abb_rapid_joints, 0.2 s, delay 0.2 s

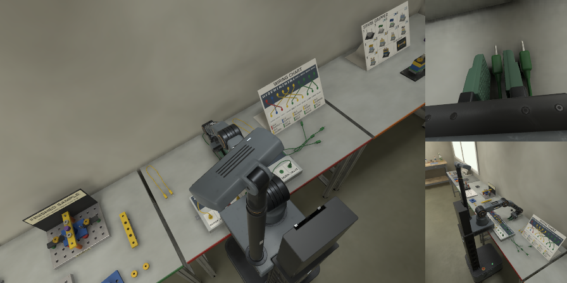R joints 4 77 57 -1 105 -1, 475 -32 22, -86 4 -51, 4 100 0, 21. Torso joints 581. Base. Camera -250 318 1287, 55 -22 -81, -53 -84 -13
MoveAbsJ [3.8,77.4,57.1,-1.3,104.7,-1.0], vmax, fine, tool0;
g_MoveTo 20.6;
Set_torso [581.5];
Set_base [0.0,0.0,0.0];

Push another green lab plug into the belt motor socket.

MoveAbsJ [3.8,77.5,57.1,-1.3,104.5,-1.0], vmax, fine, tool0;
g_MoveTo 0.0;
